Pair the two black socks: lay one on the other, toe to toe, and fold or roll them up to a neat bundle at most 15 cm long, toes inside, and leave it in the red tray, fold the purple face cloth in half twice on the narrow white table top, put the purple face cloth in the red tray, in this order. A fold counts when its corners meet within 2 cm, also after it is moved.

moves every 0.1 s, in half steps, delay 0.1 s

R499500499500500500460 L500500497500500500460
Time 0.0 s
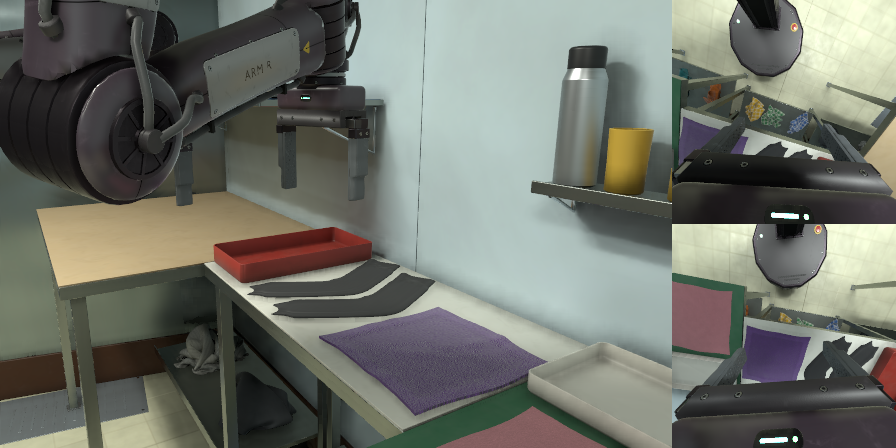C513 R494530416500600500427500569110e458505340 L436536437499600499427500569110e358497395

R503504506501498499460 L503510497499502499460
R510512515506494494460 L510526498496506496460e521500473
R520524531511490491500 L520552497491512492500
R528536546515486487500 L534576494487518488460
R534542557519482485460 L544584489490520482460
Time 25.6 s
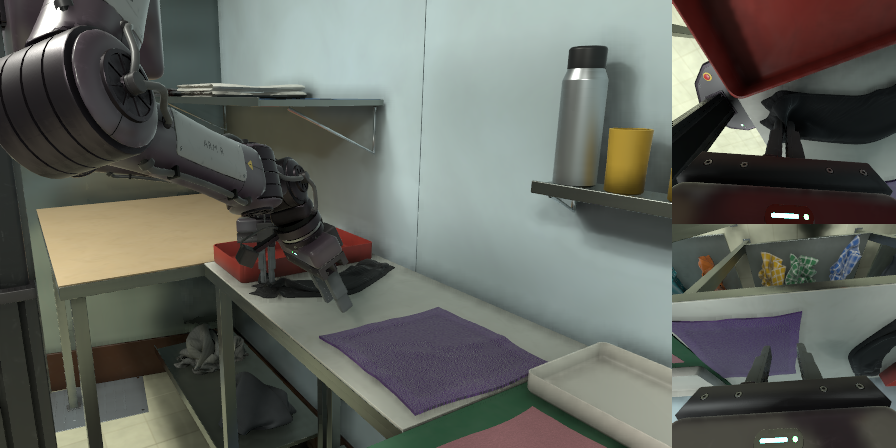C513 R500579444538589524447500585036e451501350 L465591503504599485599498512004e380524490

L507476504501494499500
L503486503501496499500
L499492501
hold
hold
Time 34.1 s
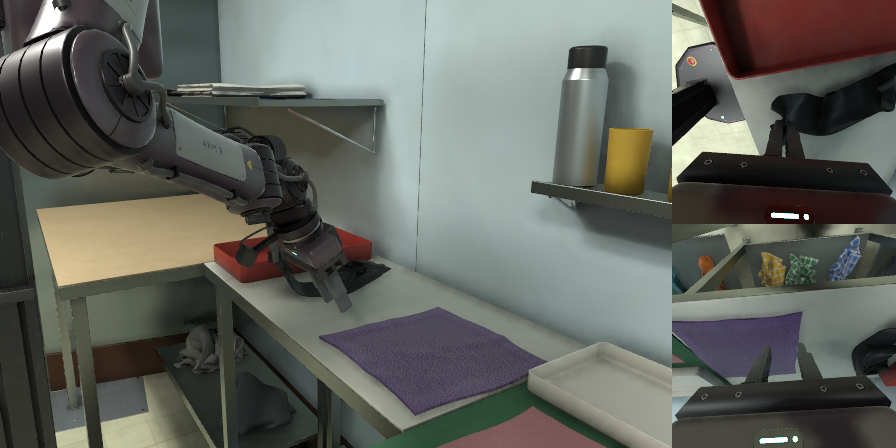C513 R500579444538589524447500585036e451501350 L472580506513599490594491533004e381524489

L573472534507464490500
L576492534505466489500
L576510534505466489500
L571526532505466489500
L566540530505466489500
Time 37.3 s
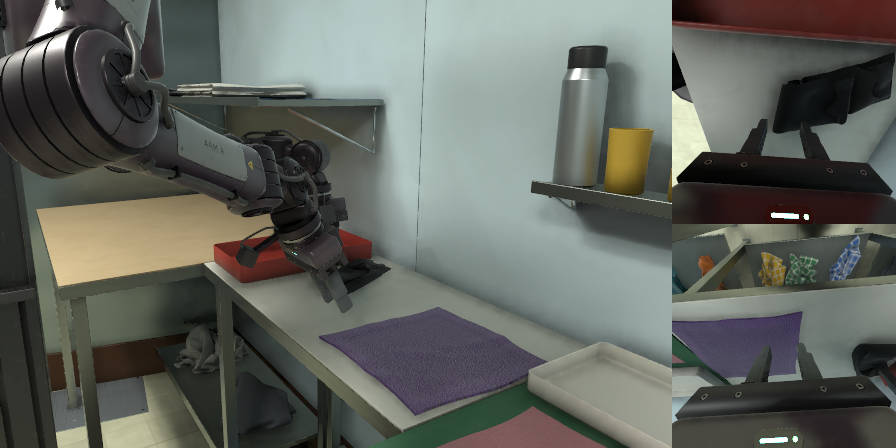C513 R500579444538589524447500585036e451501349 L493584507512599491586494550046e399523498

L499498499
hold
hold
L502502507501496499460
L506506514503492497500
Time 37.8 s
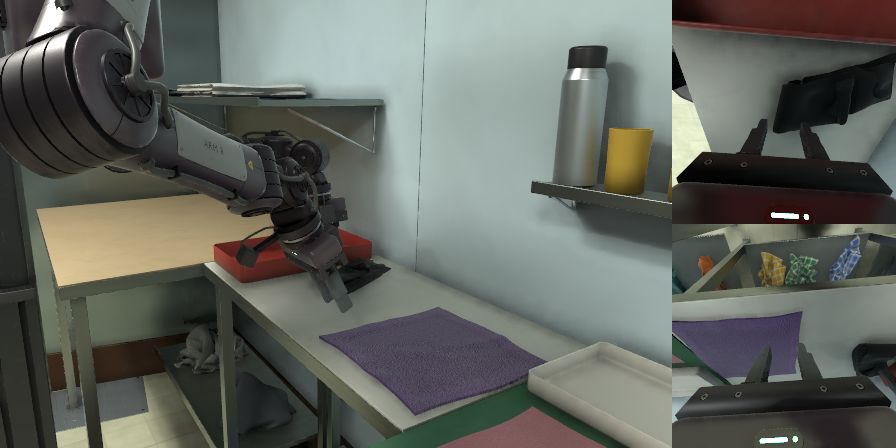C513 R500579444538589524447500585036e451501349 L493584507512599491586495550046e399523497

L510512521504486496500
L515518525505482491500
L515522525505480491500
L513522524505480491500
L513520518505484491500
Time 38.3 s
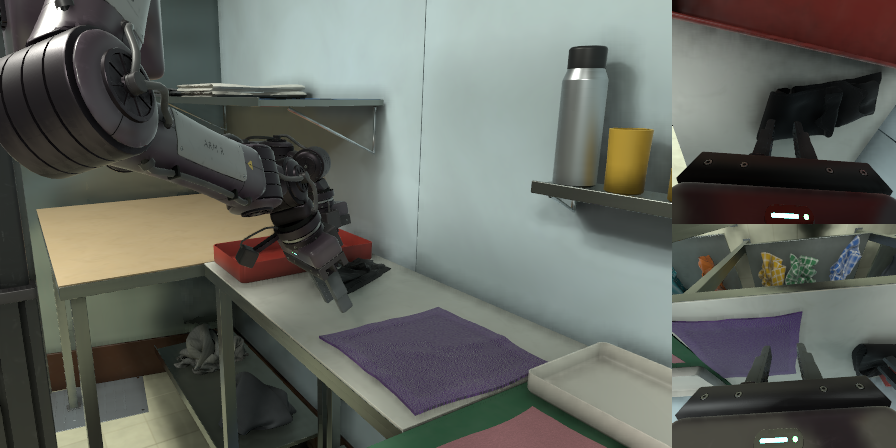C513 R500579444538589524447500585036e451501349 L496588512517598497578488562018e398523503

L512518517504486493500
L517512519
L527504526501498499500
L533498532
L532496533
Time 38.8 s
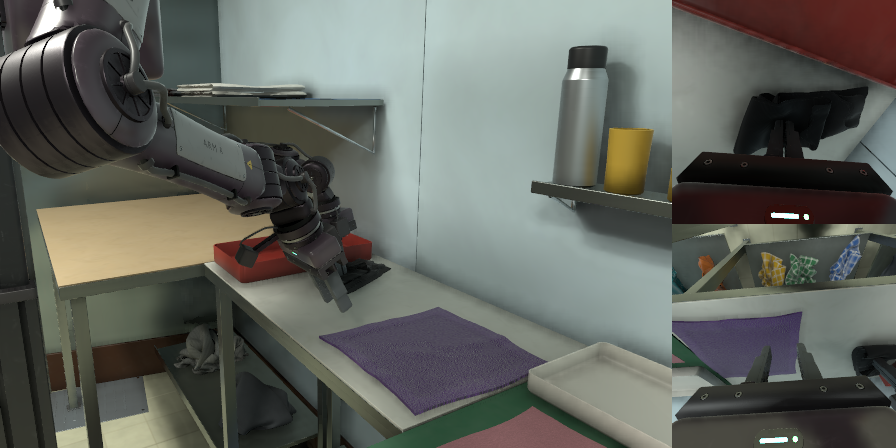C513 R500579444538589524447500585036e451501349 L502592518522598502571483569003e402521508

L532492533
L533490535
L532488533
L530482532
L523474525
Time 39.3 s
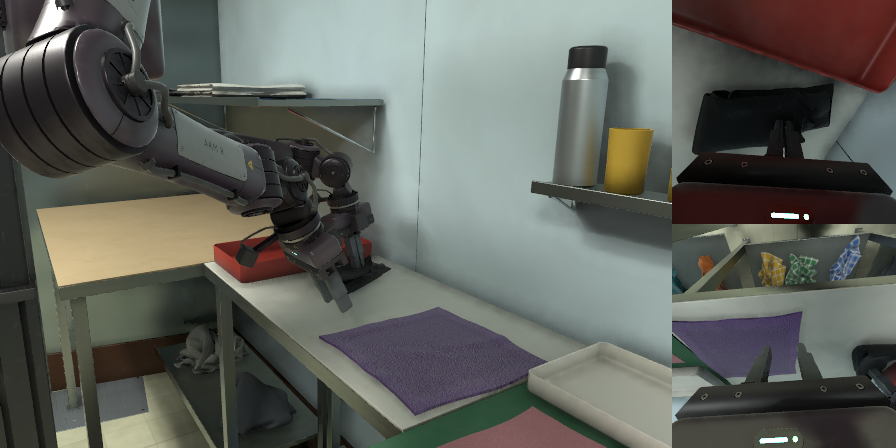C513 R500579444538589524447500585036e451501349 L512591528522598502571483569003e413517512

L512470514500500500540
L489468492499508501540
L468466470497516503540
L451476453497520506540
L444486443496522507537
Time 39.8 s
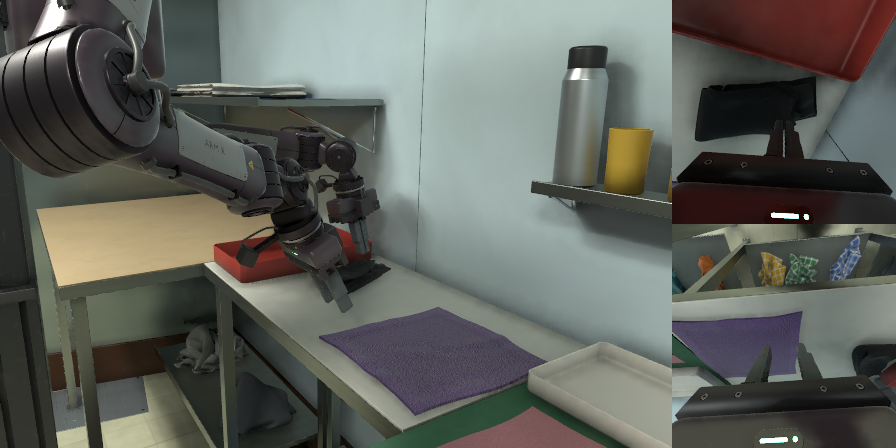C513 R500579444538589524447500585036e451501349 L512583528521598500575484564009e414517511

L441496440496524507500
L442504442496524507500
L444508446494524506500
L448510453494520506500
L460508467497514506500
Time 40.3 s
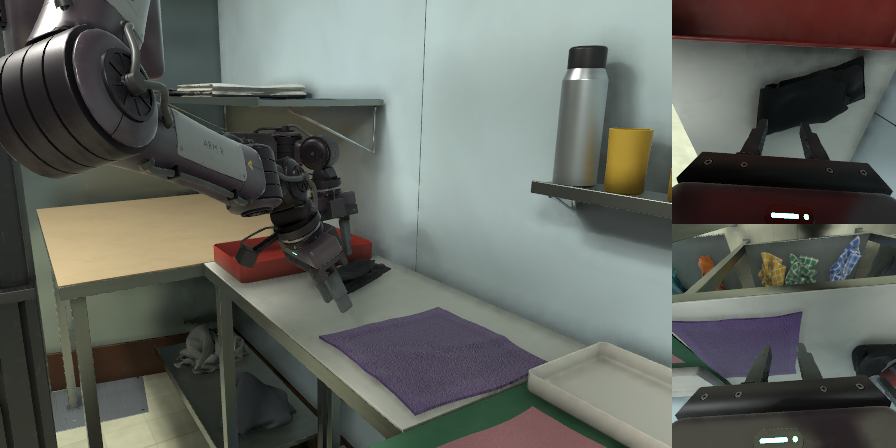C513 R500579444538589524447500585036e451501349 L497582512514599492588491546046e403522501

L474506481497510503500
L489502492
hold
hold
hold
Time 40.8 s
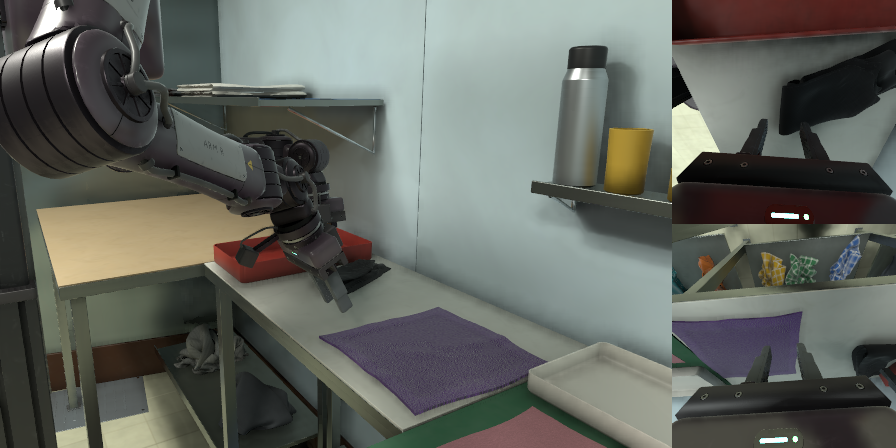C513 R500579444538589524447500585036e451501349 L491583507511599489592494539046e400523498

L499510501
L497522503
L496530504e499500510
L497534506
L497534503
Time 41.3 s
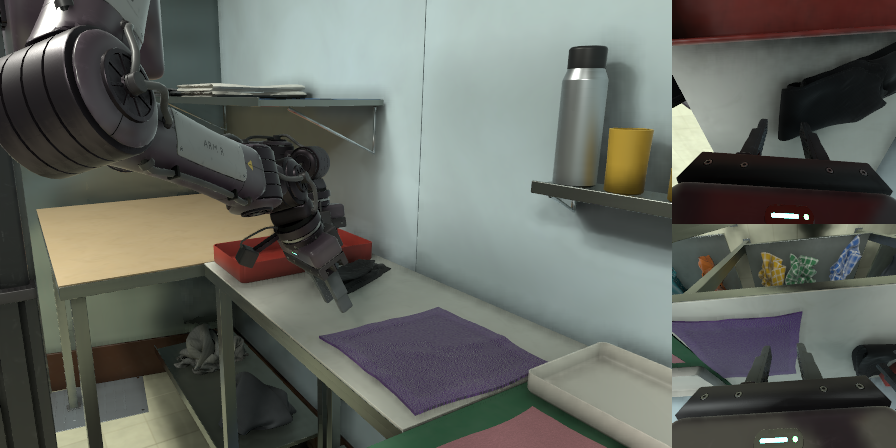C513 R500579444538589524447500585036e451501349 L491588507510599489592495539046e399523500

L499530501
L499522501
L499512501
hold
hold
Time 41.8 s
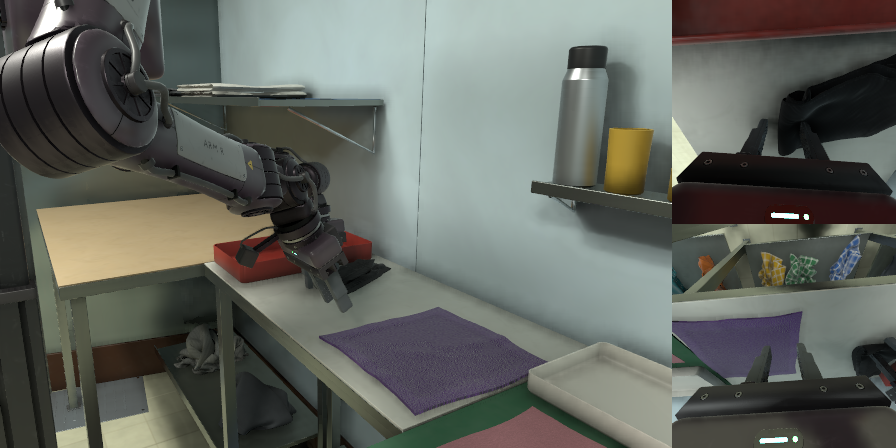C513 R500579444538589524447500585036e451501349 L492595508511599489592494539046e400522503

L496502502500500500460
L496502502500500500460
L497502500499500501460
hold
hold
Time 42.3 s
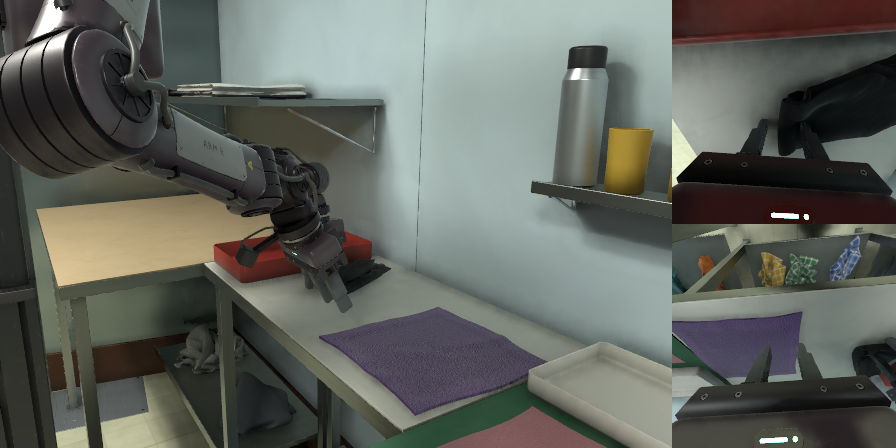C513 R500579444538589524447500585036e451501349 L492595508511599489592494539046e400522503

L494502500500500500463
hold
hold
hold
L496504499
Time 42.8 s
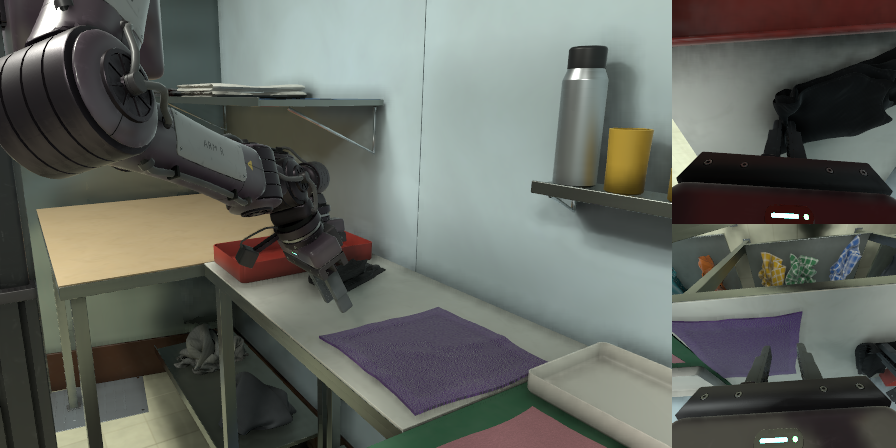C513 R500579444538589524447500585036e451501349 L492595508511599489592494539007e400522503

hold
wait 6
L499490504500492500500
L503474508501482499500
L513454518501470496500
L522438529503462491500
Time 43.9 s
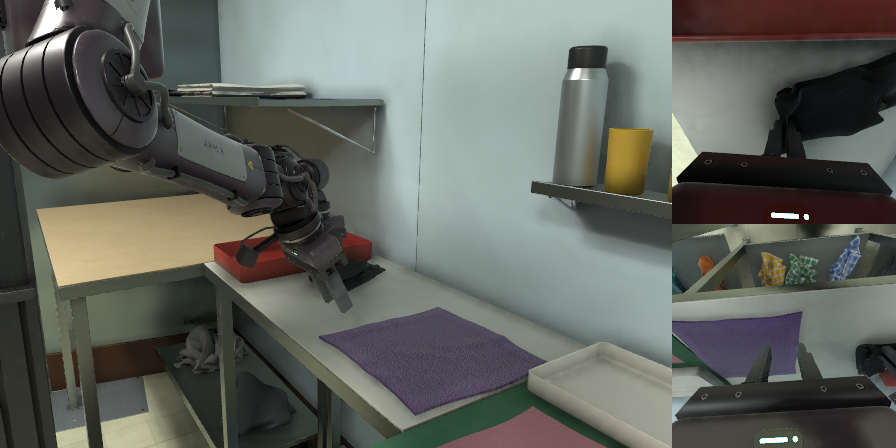C513 R500579444538589524447500585036e451501349 L492592509512599490589493545006e399523502

L529440542501458490500
L538454550501456490500
L547472558504454490500
L548490563504456490500
L548510563503456491500
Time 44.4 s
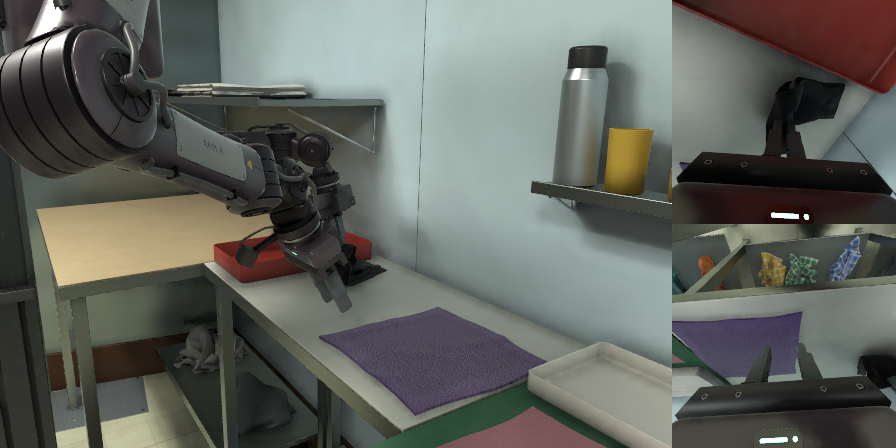C513 R500579444538589524447500585036e451501349 L502579520523597500563485576006e402522504

L545526557503456491500
L539534551504458490500
L533536543504464490500
L522528529503474491500
L512518517501484496500
